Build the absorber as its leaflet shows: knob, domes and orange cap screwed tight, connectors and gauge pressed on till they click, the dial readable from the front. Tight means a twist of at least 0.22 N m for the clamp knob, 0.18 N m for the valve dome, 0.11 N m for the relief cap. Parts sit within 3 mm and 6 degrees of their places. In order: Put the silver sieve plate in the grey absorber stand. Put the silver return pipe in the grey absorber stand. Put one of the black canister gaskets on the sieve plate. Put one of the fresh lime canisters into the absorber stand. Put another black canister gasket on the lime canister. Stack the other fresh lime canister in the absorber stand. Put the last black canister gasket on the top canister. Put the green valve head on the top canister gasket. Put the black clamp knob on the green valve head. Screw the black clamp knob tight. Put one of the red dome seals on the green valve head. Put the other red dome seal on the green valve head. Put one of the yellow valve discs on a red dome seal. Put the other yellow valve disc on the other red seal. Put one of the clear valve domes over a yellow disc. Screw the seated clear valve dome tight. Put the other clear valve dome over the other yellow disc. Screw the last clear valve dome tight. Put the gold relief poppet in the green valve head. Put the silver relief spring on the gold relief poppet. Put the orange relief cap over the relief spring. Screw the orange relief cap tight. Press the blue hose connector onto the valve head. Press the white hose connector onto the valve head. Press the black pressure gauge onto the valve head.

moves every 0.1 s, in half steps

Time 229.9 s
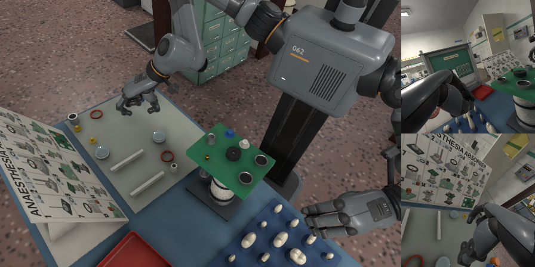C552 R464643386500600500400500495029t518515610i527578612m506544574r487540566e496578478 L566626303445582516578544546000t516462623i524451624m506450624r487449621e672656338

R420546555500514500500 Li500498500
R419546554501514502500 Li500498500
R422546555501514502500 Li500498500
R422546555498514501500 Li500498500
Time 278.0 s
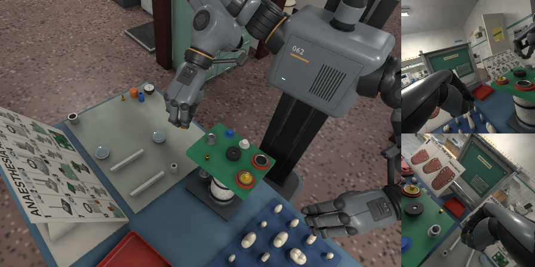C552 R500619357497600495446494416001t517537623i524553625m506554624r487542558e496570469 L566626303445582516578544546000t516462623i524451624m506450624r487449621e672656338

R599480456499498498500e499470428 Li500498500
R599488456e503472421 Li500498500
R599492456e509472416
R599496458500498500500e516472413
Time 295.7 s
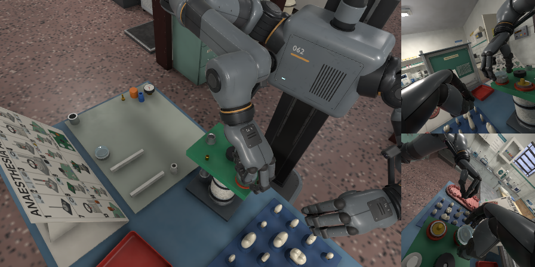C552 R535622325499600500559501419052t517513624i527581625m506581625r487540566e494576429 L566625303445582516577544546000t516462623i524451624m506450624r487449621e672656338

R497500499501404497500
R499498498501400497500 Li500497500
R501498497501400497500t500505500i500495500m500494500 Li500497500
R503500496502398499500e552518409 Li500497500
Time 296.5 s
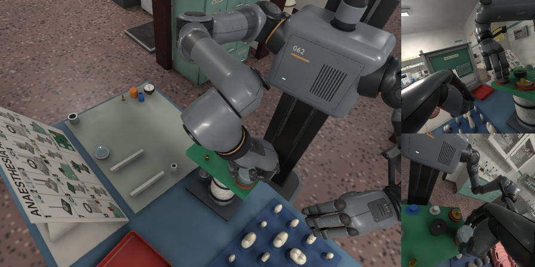C552 R536622324500600500600500509038t517519624i526574625m506573625r487540566e504588405 L566626303445582516577544546000t516462623i524451624m506450624r487449621e672656338

Rt500504500i500501500m500500499
Rt500500499i500499500m500498499 Li500497500
R498500501501518502500t501505499i500496499m500495498 Li500497500
R498500501501558502500t501509498i499493499m500492498r500500497 Li500497500
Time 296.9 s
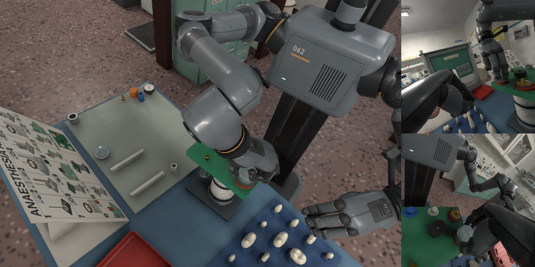C552 R536622324499600500600501498035t517521623i526573625m506572625r487540566e503588406 L566626303445582516577544546000t516462623i524451624m506450624r487449621e672656338

R499500503500590500500t501513498i499492499m500491498e451482579 Li500497500
R499498503499602498500r500500497 Li500497500
R499498503499604498500r500500497 Li500497500
R501500502498602501500r500500497e482450575 Li500498500
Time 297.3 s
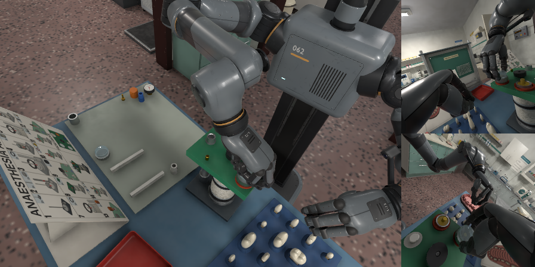C552 R535622325500600501578501438034t516522623i526573625m506571625r487540563e494583423 L566626303445582516578544546000t516462623i524451624m506450624r487449621e672656338

R501500502498600501500
R501500502499596498500r500500497
R501500502499594498500 Li500497500
R501500502500596500500e520456500 Li500497500
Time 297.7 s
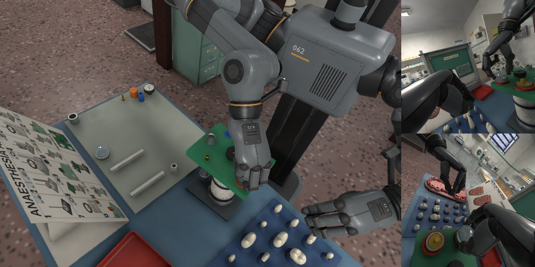C552 R535622325500600501508501400034t516522623i526573625m506571625r487540559e495572431 L566626303445582516578544546000t516462623i524451624m506450624r487449621e672655338

R503500501500598500500r500501498 Li500497500
R502500499500598500500 Li500497500
R502500499501600502500e541468445 Li500497500
R499500498501602502500r500501499 Li500498500
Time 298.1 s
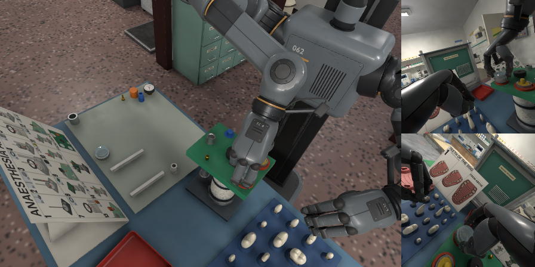C552 R536622325501600500446501416034t516522624i526572625m506571625r487541558e501565424 L566626303445582516578544546000t516462623i524451624m506450624r487449621e672656338

R499500498501602502500e557472429 Li500498500
R499500498501604502500
R499500498501604502500t501509498i500496499m500495498 Li500497500
R499500498501602502500t500503500i500499500m500499500e569496430 Li500497500
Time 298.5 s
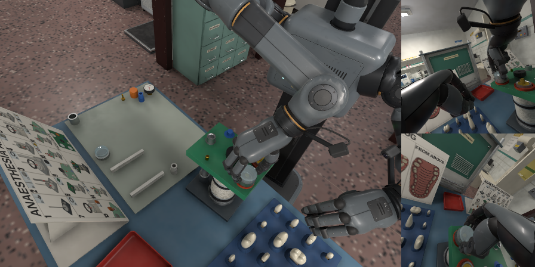C552 R536622324501600500401501486034t516520624i526571625m506570625r487542557e514561409 L566625303445582516578544546000t516462623i524451624m506450624r487449621e672655338

R499500498502592504500t501500500i500501500m500501500e576484444 Li500497500
R499500498502554504500t501499500i500502500m500502500 Lt500498499i500497500
Rt501499500i500503500m500502500 Li500497500
R499502503t501498500i500503500m500502500 Li500498500
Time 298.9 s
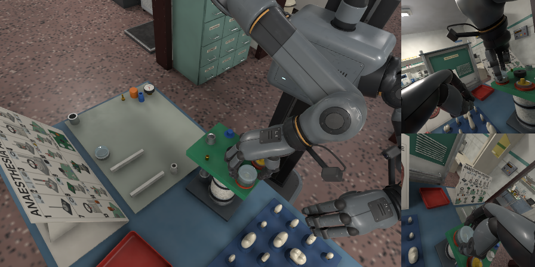C552 R536622324500600500402500519039t516518624i526574625m506573625r487542557e524559401 L566626303445582516577544546000t515462623i524451624m506450624r487449621e672655338

R499502503500492500500t501495500i501506500m500507500r500499502
R501500502499456498500t501492500i501507500m500509500r500499505 Lt501497499
R503500501499420498500t501494500r500499505 Li500497500
R502498504500402500500t500498500r500499506 Li500497500
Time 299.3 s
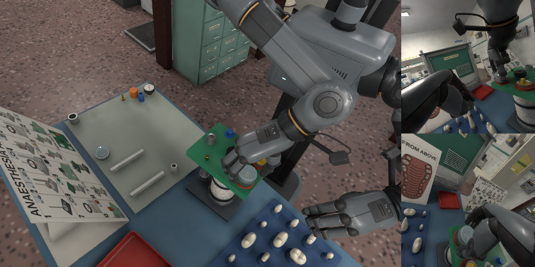C552 R536622324500600500402500478053t517511624i527581625m506581625r487541562e517559407 L566626303445582516577544546000t515462623i524451624m506450624r487449621e672656338

R500498504500398500500r500499505 Li500497500
R499500503499400498500e436516575 Li500497500
R501502502499400498500m500499500r500500502 Li500497500
R501500502499400498500 Li500497500
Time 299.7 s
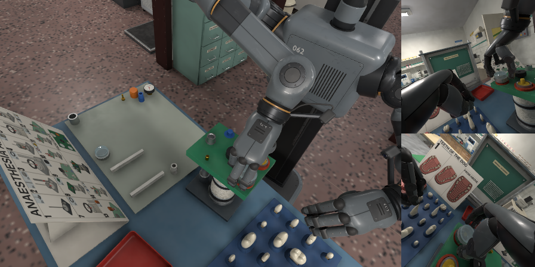C552 R536622325499600501444500417053t517512624i527581625m506581625r487540566e504562422 L566626303445582516578544546000t515462623i524451624m506450624r487449621e672656338

R501498502499398498500r500500501e457530563 Li500497500
R498498501499400498500 Li500497500
R498498501499404498500 Li500497500
R497500499498406496500 Li500497500
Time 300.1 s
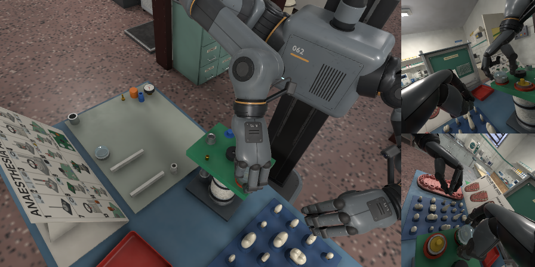C552 R536622325499600501515501401053t517512624i527581625m506581625r487540567e497569432 L566625303445582516578544546000t515462623i524451624m506450624r487449621e672656338

R498500496498408496500e477562489 Li500498500
R497498499499406498500
R497500499502402499500
R499500498502400499500 Li500497500
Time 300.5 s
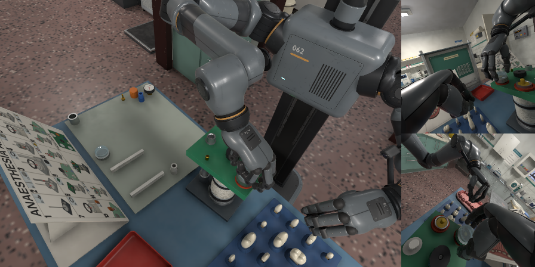C552 R535622325499600500577501436053t517512624i527581625m506581625r487540567e494581426 L566625303445582516578544546000t515462623i524451624m506450624r487449621e672656338

R502500499501398497500t500502500i500498500m500498500 Li500497500
R502500499501398497500t500505500i500495500m500494500 Li500497500
R500500500502402499500 Li500497500
R502500499502434499500t500505500i500495500m500494500 Li500497500
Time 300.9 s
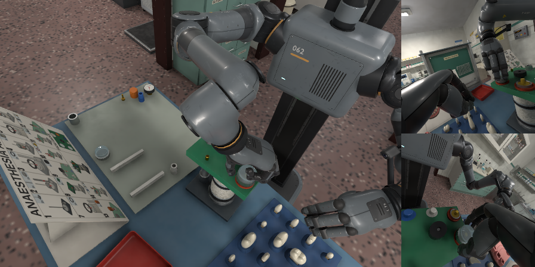C552 R535622325500600499600500503044t517516624i526577625m506576625r487540567e501590408 L566626303445582516578544546000t515462623i524451624m506450624r487449621e672656338

R503500501502472499500t500504500i500495500m500494500e521496470 Li500497500
Rt500504500i500495500m500500499 Li500498500
Rt500504500i500495500
Rt500505500i500500499
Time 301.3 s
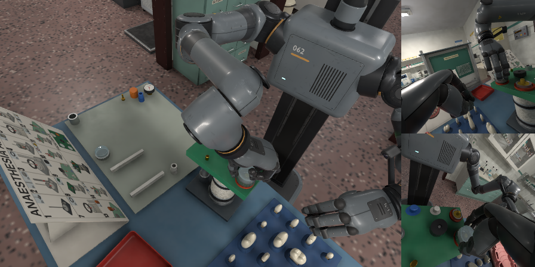C552 R535622325500600500600500509037t517520624i526573625m506575624r487540567e504589405 L566625303445582516577544546000t515462623i524451624m506450624r487449621e672656338

R500500500500504500500t500505500i500501500 Li500497500
R500500500500534500500t500502500i500497500m500499500 Li500497500
R501498502500574500500t501506499i499493500m500496500r500500498 Li500497500
R502498504500596500500t501510498i499491499m500494499r500500497e453478582 Li500497500
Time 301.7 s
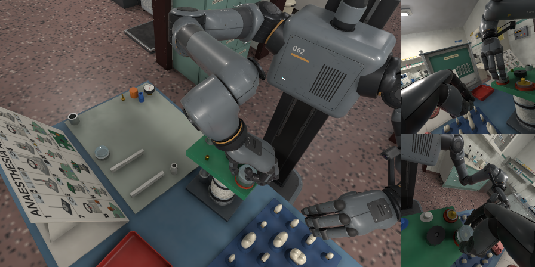C552 R535622325499600500596501472035t516522624i526573625m506573624r487540566e499589412 L566626303445582516578544546000t515462623i524451624m506450624r487449621e672656338

R502498504500602500500t502512497i499491498 Li500497500
R501500502500602500500r500500497 Li500498500
R501500502499600498500r500500497e488448568 Li500498500
R501498502497596499500
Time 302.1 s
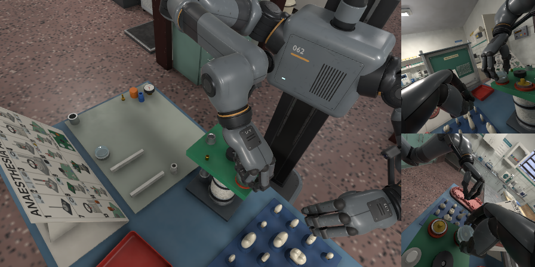C552 R535622325500600501551501414034t516523623i526573625m506573624r487540562e493580428 L566626303445582516578544546000t515462623i524451624m506450624r487449621e672655338

R503498501498594501500r500500497 Li500497500
R503498501500594500500 Li500497500
R503498501500596500500 Li500497500
R503500501500598500500t503511498r500501498 Li500497500
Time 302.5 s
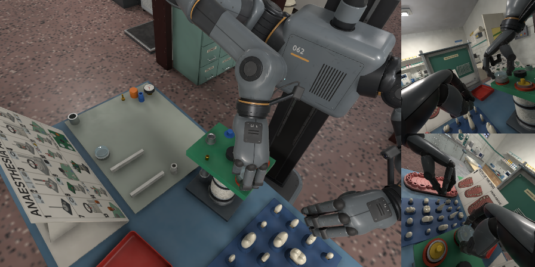C552 R536622325500600501491501400034t516523623i526573625m506573624r487540560e496571430 L566626303445582516578544546000t515462623i524451624m506450624r487449621e672655338

R503500501499600503500e534466455 Li500497500
R502498499501600502500 Li500498500
R500498500501602502500r500501498 Li500498500
R499500498501602502500e558474426
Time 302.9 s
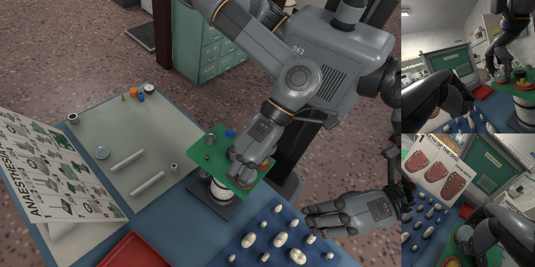C552 R536622325501600500426501433034t517522623i526573625m506572624r487541558e504565419 L566626303445582516578544546000t515462623i524451624m506450624r487449621e672656338

R499500498502602504500 Li500497500
R499498498502602504500t501506499i500496500m500499500 Li500497500
R497500499503602501500t500501500i500501500m500501500r500499501e579482434 Li500497500
R497500499501578502500t500499500e576468460 Li500497500
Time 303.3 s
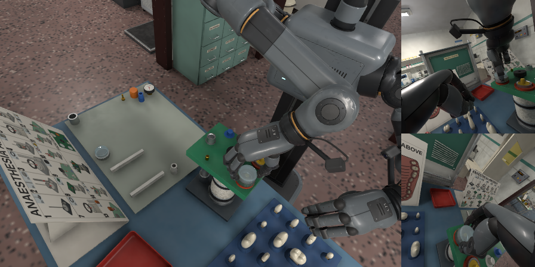C552 R536622324501600500401501510036t516520624i526573625m506573624r487541557e518562404 L566626303445582516578544546000t515462623i524451624m506450624r487449621e672655338

Ri500502500m500502500e547474482 Li500497500
R498498501501508502500t501499500i500503500m500503500 Li500498500
R496500502500502500500t501498500i500503500m500503500 Li500498500
R498502501500480500500t501492500i501507500m500507500r500500504
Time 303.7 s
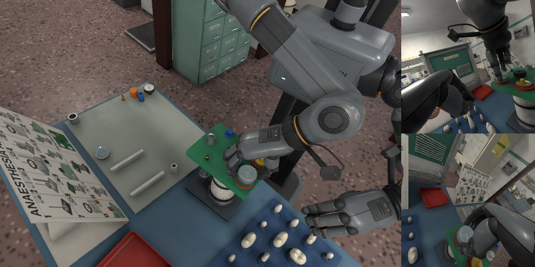C552 R536622325500600500402500519041t516518624i526576625m506575624r487541558e524558402 L566625303445582516578544546000t515462623i524451624m506450624r487449621e672656338

R500500500500438500500t501492500i500505500r500499506e467488538 Li500497500
R503500501500410500500 Li500497500
R502498504499402498500t500498500r500500505 Li500497500
R500498504499400498500 Li500497500
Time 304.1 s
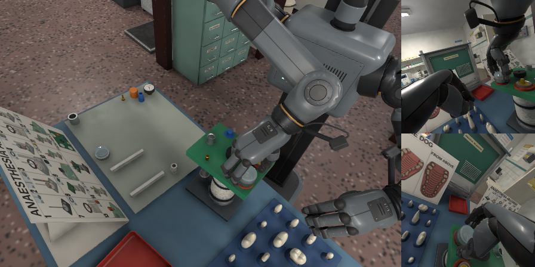C552 R536622325500600500411500454053t517511624i527581625m506581624r487540564e514557412 L566625303445582516577544546000t515462623i524451624m506450624r487449621e672656338

R499498503499398498500t500501500r500500503 Li500497500
R501500502500398500500 Li500498500
R501500502499398498500r500500501 Li500498500
R501500502499400498500e459530555
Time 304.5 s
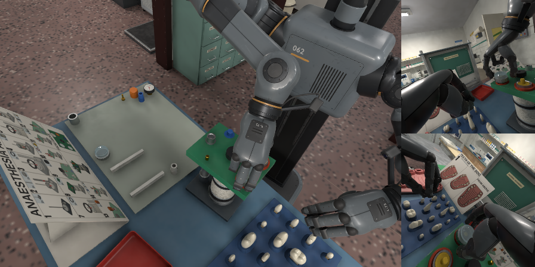C552 R536622325500600501468501405053t517512624i527581625m506581624r487540567e501564427 L566626303445582516578544546000t515462623i524451624m506450624r487449621e672656338

R498498501499402498500 Li500497500
R498498501499406498500 Li500497500
R497498499497410499500 Li500497500
R498498496497410499500e477570484 Li500497500
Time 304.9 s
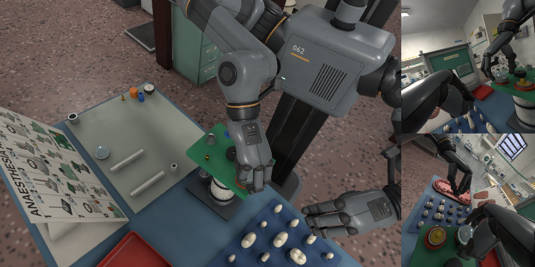C552 R536622325499600500536500407053t517512624i527581625m506581624r487540567e496571432 L566626303445582516577544546000t515462623i524451624m506450624r487449621e672655338

R499498498499408498500 Li500497500
R496500500501404497500 Li500497500
R499498498501402497500 Li500498500
R502500499502400499500t500503500i500497500m500498501 Li500498500
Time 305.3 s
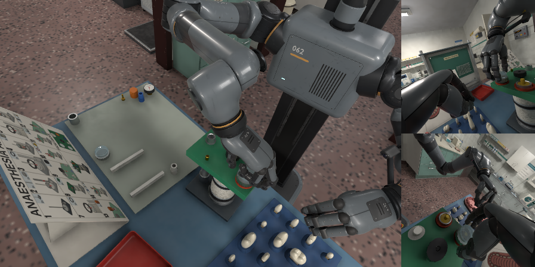C552 R535622325499600500584500446053t517512624i527581625m506581624r487540567e495585421 L566626303445582516578544546000t515462623i524451624m506450624r487449621e672656338

R502500499502400499500t500505500i500495500m500496501e542528411
R502500499502404499500m500495500 Li500497500
R502500499502440499500t499504500i500495500m500495500 Li500497500
R501502502502478499500t499504500i499495500m500495500 Li500497500
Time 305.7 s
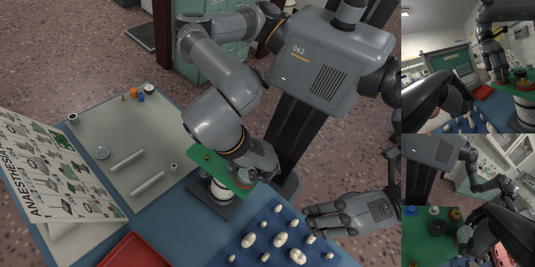C552 R536622325500600500600500506043t517517624i526576625m506576625r487540567e503589406 L566626303445582516577544546000t515462623i524451624m506450624r487449621e672655338

Rt500504500i499495500m500495500 Li500497500
Rt500504500i499494500m500495500 Li500497500
Rt500504500i500500499m500500499 Li500498500
Rt500501500i500501500 Li500498500
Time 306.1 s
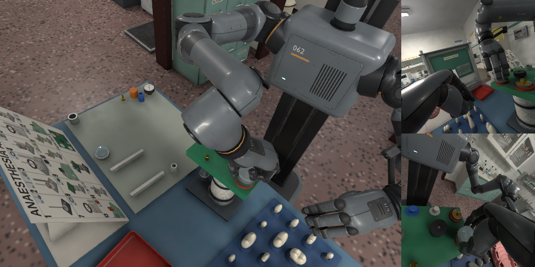C552 R536622325500600500600500508037t517520624i526573625m506574625r487540567e504589405 L566626303445582516577544546000t515462623i524451624m506450624r487449621e672656338

R498500501500522500500t500505499i500496499m500497499r500500499e485492520
R500498500500562500500t501509498i499492499m500493499r500500497 Li500497500
R501498502500592500500t501513497i499490498m500492498 Li500497500
R499498503500600500500m500493498r500500497e460468588 Li500497500
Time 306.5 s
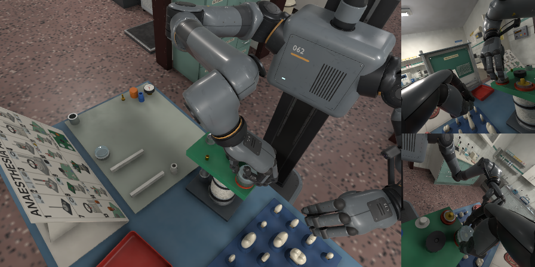C552 R536622325500600501591501459034t516522623i526572625m506573624r487540564e497587415 L566626303445582516578544546000t515462623i524451624m506450624r487449621e672655338

R499498503498600501500r500500497 Li500497500
R501498502498598501500t502511498r500500497 Li500497500
R501498502499596498500r500500497 Li500497500
R499498503499594498500r500500497 Li500498500
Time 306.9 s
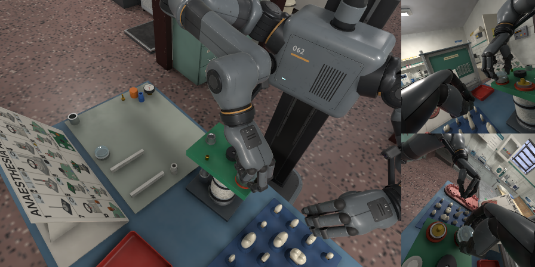C552 R536622325500600501541501409034t517522623i526572625m506573624r487540560e494578429 L566626303445582516578544546000t515462623i524451624m506450624r487449621e672656338

R501498502500594500500e513450518
R501498502501594502500r500501498
R501500502499596503500 Li500497500
R501500502499600503500 Li500497500
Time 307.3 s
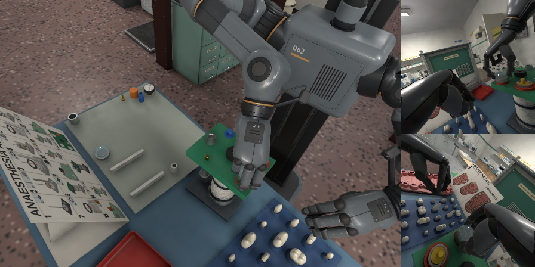C552 R536622325500600500471500404034t517522623i526572625m506573624r487541558e497569429 L566626303445582516578544546000t515462623i524451624m506450624r487449621e672655338

R501498502500600500500r500501498e541466445 Li500497500
R501500502501600502500 Li500497500
R501500502501602502500 Li500497500
R498500501501604502500e564480425 Li500497500
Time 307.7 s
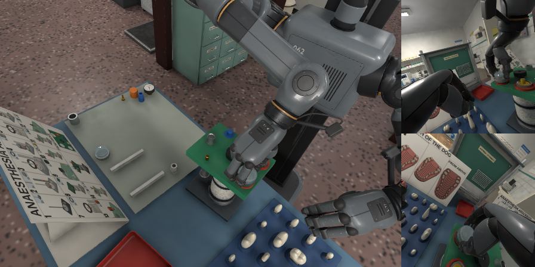C552 R536622324501600500413501451034t517522623i526572625m506572624r487542556e506563416 L566626303445582516578544546000t515462623i524451624m506450624r487449621e672655338

R498498501501602502500t500508498i500494499m500496499r500501500 Li500498500
R498500501502600504500t500503500i500499500m500499500r500501500e571490431
R499500503504590503500t500501500i500501500m500501500r500500501e580476445
R501498502501552502500t500499500i500502500m500502500r500499500e561472474 Li500497500
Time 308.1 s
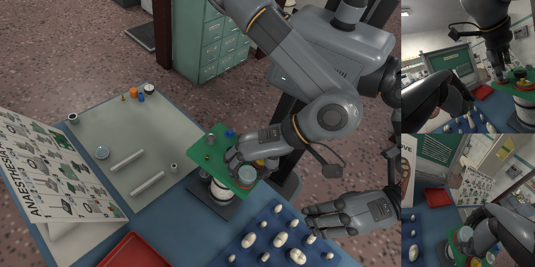C552 R536622324500600500402500517037t517520624i526572625m506573624r486543557e522559402 L566626303445582516578544546000t515462623i524451624m506450624r487449621e672655338

R501500502i500503500m500503500 Li500497500
Rt500498500i500503500m500503500e509492500 Li500497500
R496500502500492500500t500494500i501507500m500506500r500499502 Li500497500
R500500500500456500500t500493500m500506500r500499505 Li500497500
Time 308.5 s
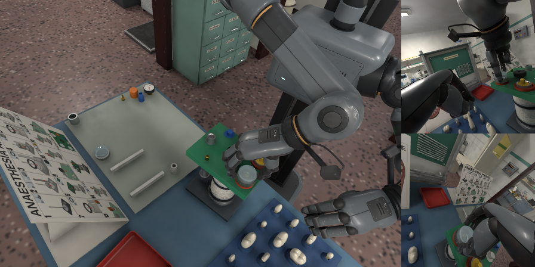C552 R536622325500600500402500517043t517517624i526576625m506577624r487542557e525557402 L566625303445582516578544546000t515462623i524451624m506450624r487449621e672656338

R502500499500418500500t500494500r500500507 Li500497500
R502500504499402498500t500497500r500499506 Li500498500
R500500504499400498500r500499505
R499498503499398498500
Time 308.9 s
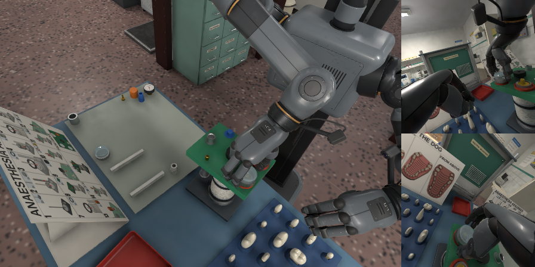C552 R536622325500600500417500444052t517512624i527581625m506581624r487540565e512557415 L566625303445582516578544546000t515462623i524451624m506450624r487449621e672656338

R501498502499398498500r500500502 Li500497500
R503500501499398498500e446528568 Li500497500
R501500502499400498500 Li500497500
R499498503497402499500r500500501 Li500497500
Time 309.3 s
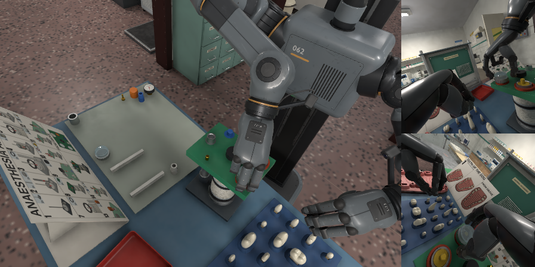C552 R536623325500600501478501402053t517512624i527581625m506581624r487540566e501563428 L566625303445582516578544546000t515462623i524451624m506450624r487449621e672656338

R498498501497404499500 Li500497500
R496498497499408498500 Li500497500
R498498496499410498500e477558489 Li500497500
R499498498499410498500 Li500498500
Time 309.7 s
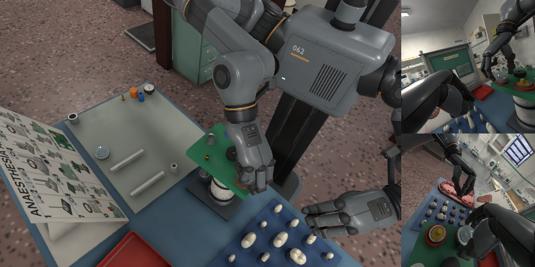C552 R536622325499600500545501411053t517512624i527581625m506581624r487540567e495573431 L566625303445582516577544546000t515462623i524451624m506450624r487449621e672656338

R497500499499406498500
R497498499499402498500
R500500500502402499500t500501500 Li500497500
R502500499502400499500t500505500i500495500m500495500 Li500497500
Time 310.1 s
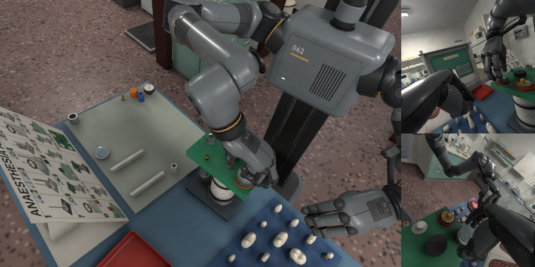C552 R535622325499600500593501464052t517512624i527581625m506581624r487540567e496585419 L566626303445582516578544546000t515462623i524451624m506450624r487449621e672656338

R501500497502400499500 Li500497500
R502500499502426499500t500505500i500495500 Li500497500
R503500501502466499500t500504500i500495500m500496500 Li500497500
Rt500504500i500495500m500496500 Li500497500
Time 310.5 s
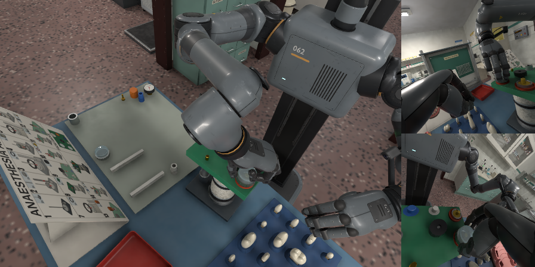C552 R536623325500600500600500506042t517517624i526575625m506576624r487540567e503589406 L566626303445582516577544546000t515462623i524451624m506450624r487449621e672655338

Rt500504500i500495500m500496500 Li500498500
Rt500504500i500495500m500496500
R499500498500526500500t500504500i500500499m500501500e484488523
R500500500501566502500i500498500m500499500 Li500497500
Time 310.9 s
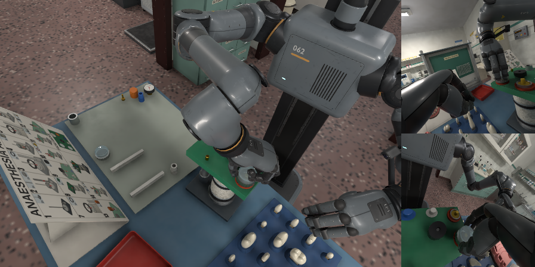C552 R536622325500600500600500492036t517520624i526572624m506573625r487540567e502588407 L566626303445582516577544546000t515462623i524451624m506450624r487449621e672655338

R499500503500592500500t500508498i500496499m500497499r500500497 Li500497500
R499500503499600498500t501512497i499493499m500493498e461468587 Li500497500
R501500502500600500500i499492498r500500497 Li500497500
R501498502500598500500r500500497 Li500497500
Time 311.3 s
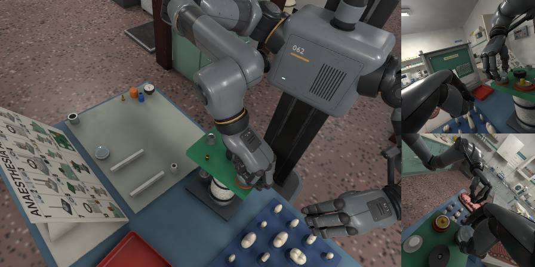C552 R536622325499600501574501433034t516522623i526572625m506573624r487540564e494581424 L566626303445582516578544546000t515462623i524451624m506450624r487449621e672656338

R501498502498594501500r500500497 Li500497500
R501498502498592501500r500500497 Li500497500
R501498502500592500500r500500497e516452515 Li500498500
R501500502500594500500
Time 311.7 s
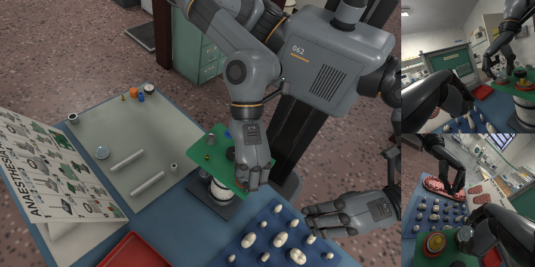C552 R536622325501600501505501400034t516522623i526572624m506573624r487540560e495571432 L566626303445582516578544546000t515462623i524451624m506450624r487449621e672656338

R501500502499596503500r500501497
R501500502499598503500 Li500497500
R500500500501600502500e542466443 Li500497500
R500500500501602502500r500501499 Li500497500
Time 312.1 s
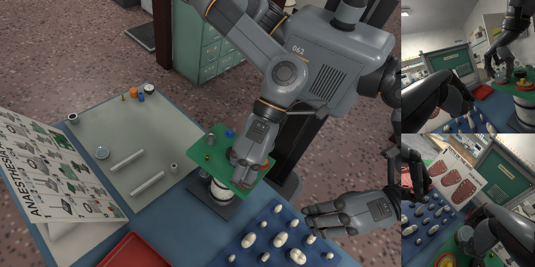C552 R536622325501600500436501423034t517522623i526572624m506573624r487541558e502565424 L566626303445582516578544546000t515462623i524451624m506450624r487449621e672656338

R498498501501602502500 Li500497500
R498498501501600502500e563482426 Li500497500
R498500501504602503500t501507499i500495499m500496499 Li500497500
R498500501504600503500t500502500i500499500m500499500e571496429 Li500497500
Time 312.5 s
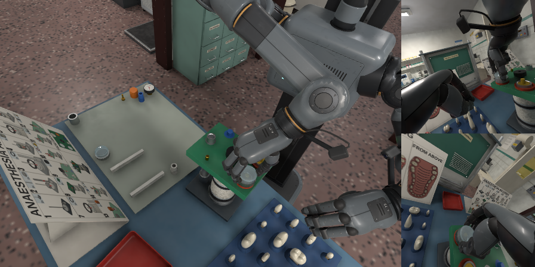C552 R536622324501600500401501489034t517521623i526571624m506572624r487542557e514561408 L566626303445582516578544546000t515462623i524451624m506450624r487449621e672655338

R498500501501588502500t499500500i500501500m500501500e573484448 Li500497500
R499498503501548502500t500499500i500502500m500502500 Li500498500
Rt500499500i500503500m500503500
R499500503500502500500t500498500i500503500m500503500
